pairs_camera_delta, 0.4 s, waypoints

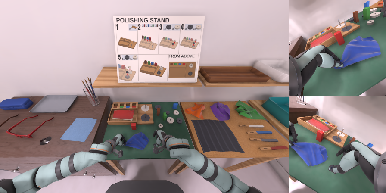R 57 250 554, -37 67 64, -1 -69 72, 24, tips 13 14 105, 13 64 105, 5 37 62. L -125 290 594, 34 68 65, 1 69 -72, 0, tips 13 -36 105, 13 -48 105, 5 -38 53. Base. Head 0 37. Camera 642, 0 -72 -69

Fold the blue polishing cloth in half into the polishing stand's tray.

R: position x=-22 y=+3 z=+1 rotation rx=-0.2 ry=+1.9 rz=+1.9 grip=-9 thumb thumb_x=+0 thumb_y=+8 thumb_z=-1 index index_x=+0 index_y=-7 index_z=-1 middle middle_x=+0 middle_y=+0 middle_z=-2 | L: position x=+0 y=+0 z=+0 rotation rx=+0.0 ry=-0.1 rz=+0.1 grip=+1 thumb thumb_x=+1 thumb_y=-16 thumb_z=-6 index index_x=+2 index_y=+13 index_z=-5 middle middle_x=+0 middle_y=+0 middle_z=+0 | base forward=+0 left=+0 turn_left=+0.0
